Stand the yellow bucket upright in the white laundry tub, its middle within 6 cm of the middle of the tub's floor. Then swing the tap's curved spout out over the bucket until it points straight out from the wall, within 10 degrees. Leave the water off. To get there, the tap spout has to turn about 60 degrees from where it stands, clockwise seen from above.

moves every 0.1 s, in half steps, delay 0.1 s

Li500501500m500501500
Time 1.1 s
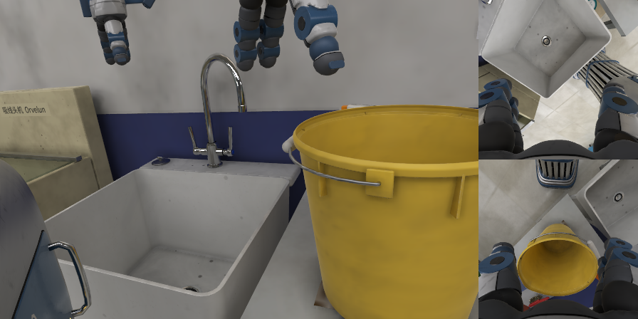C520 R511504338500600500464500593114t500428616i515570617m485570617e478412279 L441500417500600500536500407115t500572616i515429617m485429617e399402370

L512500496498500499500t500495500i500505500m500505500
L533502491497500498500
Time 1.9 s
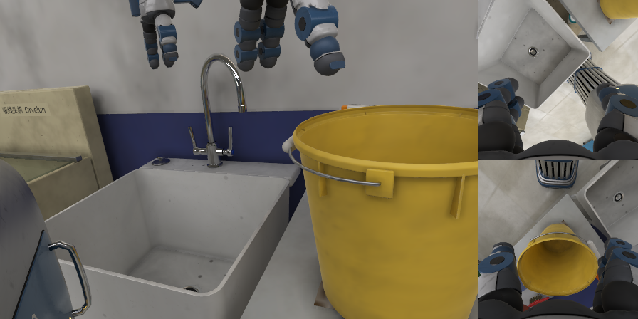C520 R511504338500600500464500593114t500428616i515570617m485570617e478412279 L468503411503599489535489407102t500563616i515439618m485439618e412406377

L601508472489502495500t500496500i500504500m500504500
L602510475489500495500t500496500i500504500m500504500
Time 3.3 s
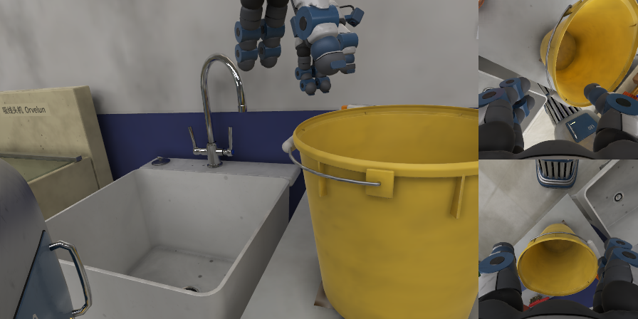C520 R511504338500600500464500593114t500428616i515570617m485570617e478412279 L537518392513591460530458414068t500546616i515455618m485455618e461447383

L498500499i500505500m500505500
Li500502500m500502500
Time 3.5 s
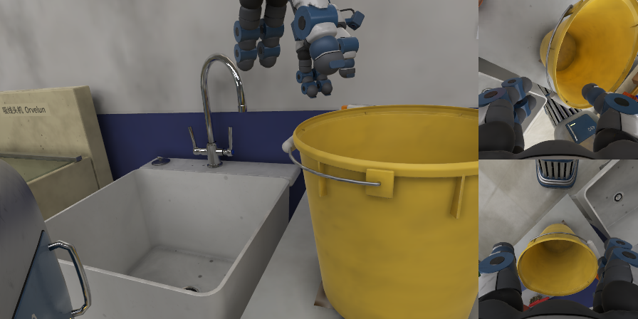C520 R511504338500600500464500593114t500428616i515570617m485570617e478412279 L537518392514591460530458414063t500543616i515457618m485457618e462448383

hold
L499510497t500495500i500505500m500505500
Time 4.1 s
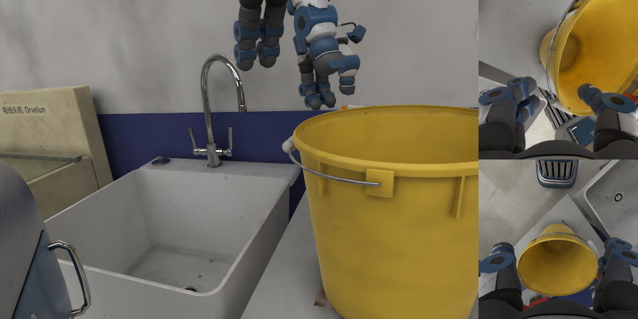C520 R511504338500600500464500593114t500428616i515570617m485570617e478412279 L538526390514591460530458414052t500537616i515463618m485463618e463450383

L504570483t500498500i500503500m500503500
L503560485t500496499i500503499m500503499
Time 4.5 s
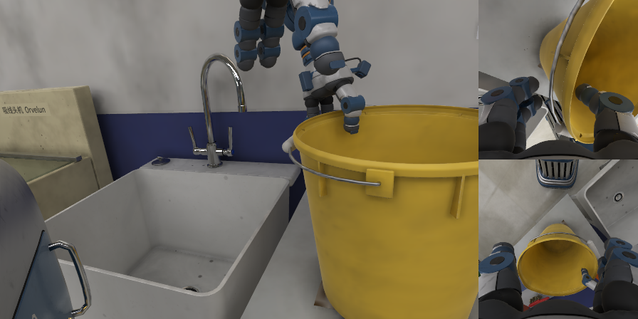C520 R511504338500600500464500593114t500428616i515570617m485570617e478412279 L539540386514591460530458414045t500534616i515466617m485466617e465458383

L501508498t500501500
hold
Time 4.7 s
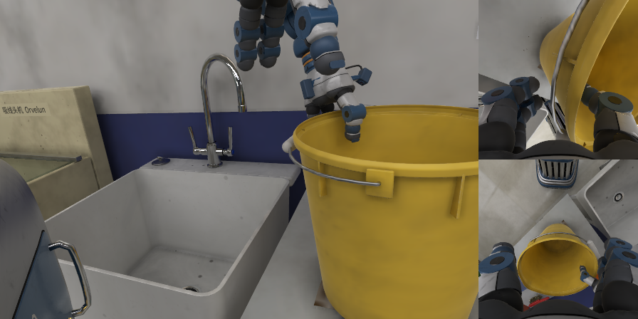C520 R511504338500600500464500593114t500428616i515570617m485570617e478412279 L539542386514591460530458414046t500535616i515466617m485466617e466460382

Lt500499500
Lt500495500i500505500m500505500
hold
Lt500495500i500505500m500505500
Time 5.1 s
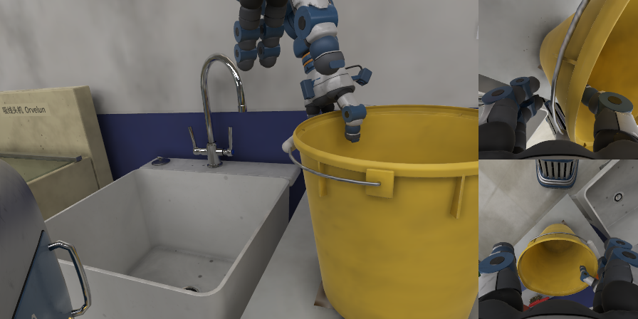C520 R511504338500600500464500593114t500428616i515570617m485570617e478412279 L539542386514591460530458414043t500533616i515468617m485468617e466460382

Lt500495500i500505500m500505500
Lt500495500i500505500m500505500
Lt500495500i500505500m500505500
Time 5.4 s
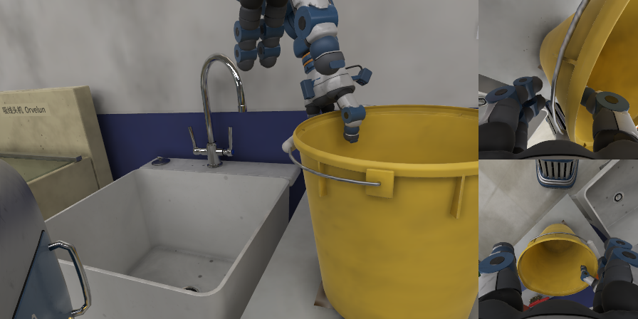C520 R511504338500600500464500593114t500428616i515570617m485570617e478412279 L539542386514591460530458414036t500530616i515471617m485471617e466460382

Lt500495500i500505500m500505500
Lt500495500i500505500m500505500
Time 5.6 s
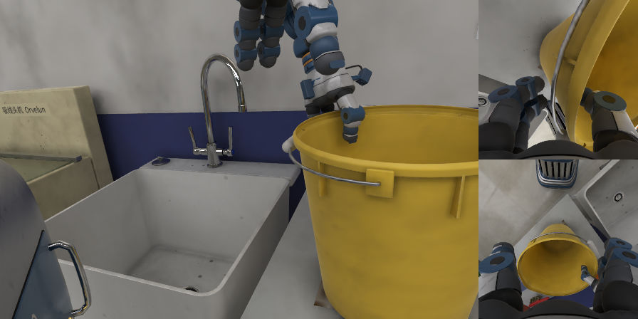C520 R511504338500600500464500593114t500428616i515570617m485570617e478412279 L539542386514591460530458414031t500527616i515474617m485474617e466460382

Lt500495500i500505500m500505500
Lt500495500i500505500m500505500
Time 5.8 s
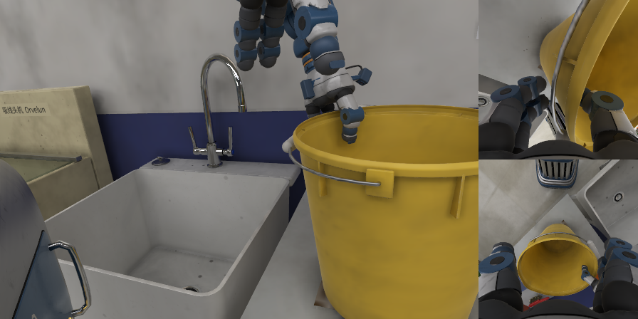C520 R511504338500600500464500593114t500428616i515570617m485570617e478412279 L539542386514591460530458414026t500524616i515476618m485476618e466460382

Lt500495500i500505500m500505500
Lt500495500i500506500m500506500
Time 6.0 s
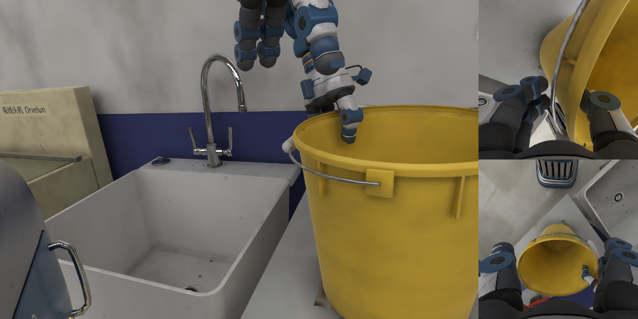C520 R511504338500600500464500593114t500428616i515570617m485570617e478412279 L539542386514591460530458414020t500522616i515478618m485478618e466460382

Lt500494500i500506500m500502500
L498500499t500494500i500506500m500500499
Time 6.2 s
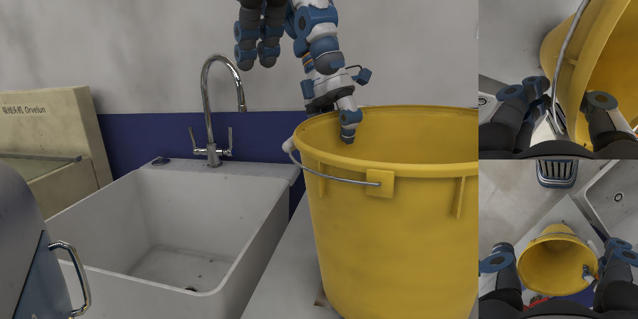C520 R511504338500600500464500593114t500428616i515570617m485570617e478412279 L539542386514591460530458414016t500519616i515481618m485480618e466460382

Lt500496498i500504498m500504498
Lt500491494i500508495m500510495
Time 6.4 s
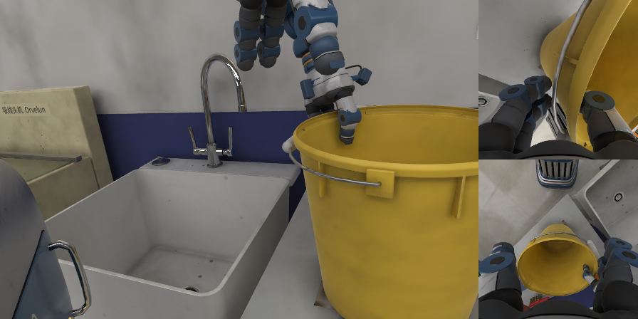C520 R511504338500600500464500593114t500428616i515570617m485570617e478412279 L539542386514591460530458414013t500517617i515482619m485481618e466460382

Lt500486489i500513491m500515492
Lt500485488i500514491
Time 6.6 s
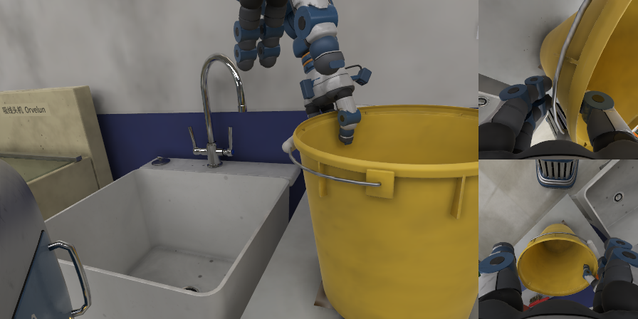C520 R511504338500600500464500593114t500428616i515570617m485570617e478412279 L539542386514591460530458414011t500516616i515483618m485483617e466459382

Lt500484489m500514493
Li500513493m500513494
hold
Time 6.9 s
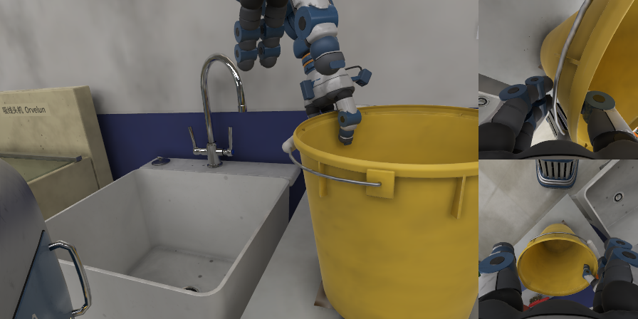C520 R511504338500600500464500593114t500428616i515570617m485570617e478412279 L539542386514591461530458414010t500516615i515484617m485484617e466460382

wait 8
L499496497
hold
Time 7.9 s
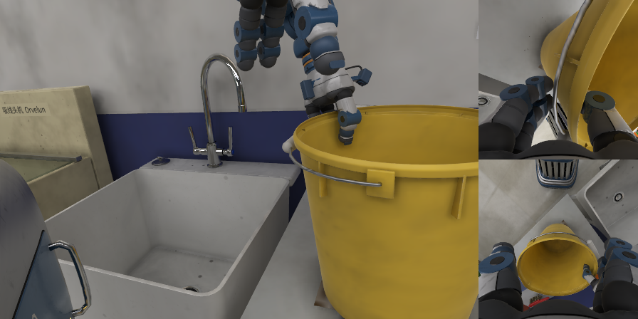C520 R511504338500600500464500593114t500428616i515570617m485570617e478412279 L539542386513591461530459414010t500516616i515485617m485484617e466460382

hold
hold
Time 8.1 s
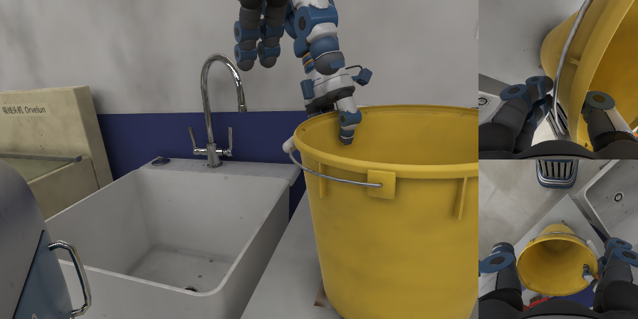C520 R511504338500600500464500593114t500428616i515570617m485570617e478412279 L539542386513591461530459414010t500516616i515485617m485484617e466459382

L497480501e492492509
L497462501
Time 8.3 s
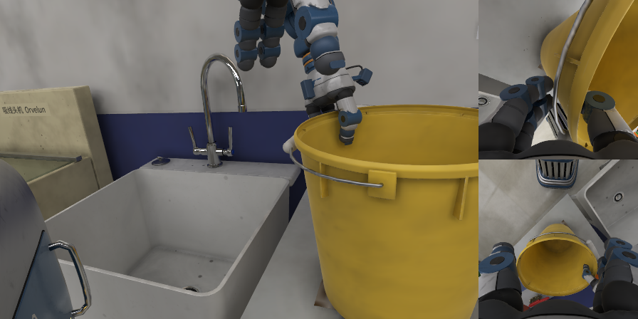C520 R511504338500600500464500593114t500428616i515570617m485570617e478412279 L539542386513591461530459414010t500517616i515485617m485484617e466459382

L499444502
L498434499
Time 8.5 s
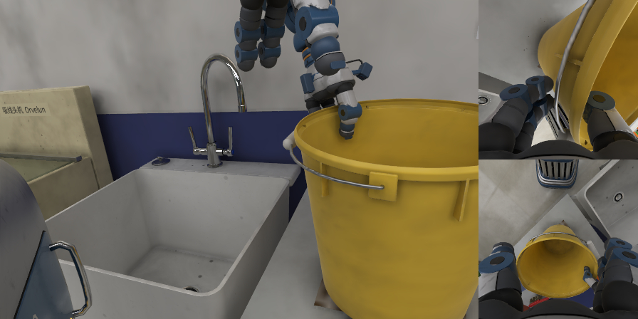C520 R511504338500600500464500593114t500428616i515570617m485570617e478412279 L539538386514591461530459414010t500517616i515485617m485484617e465457383

L498442499i499511494m500511494
L498458499496500499500
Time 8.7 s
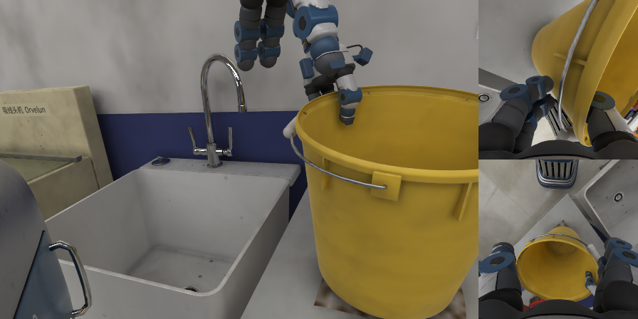C520 R511504338500600500464500593114t500428616i515570617m485570617e478412279 L539532386514591461530459414011t500518617i516485617m485484617e464453382

L497478501
hold
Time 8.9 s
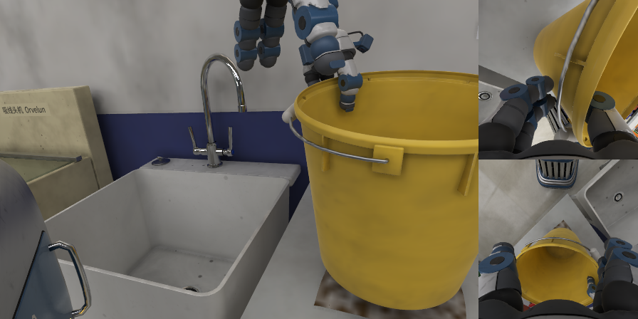C520 R511504338500600500464500593114t500428616i515570617m485570617e478412279 L539527386514591461530459414011t500518617i515485617m485485617e463451382

L498496499
hold
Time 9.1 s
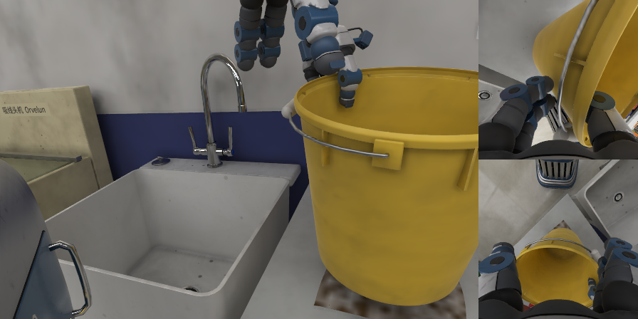C520 R511504338500600500464500593114t500428616i515570617m485570617e478412279 L539526386513591461530459414011t500518617i515485617m485485617e463450382

L496496499497500498500
L480498508497496498500
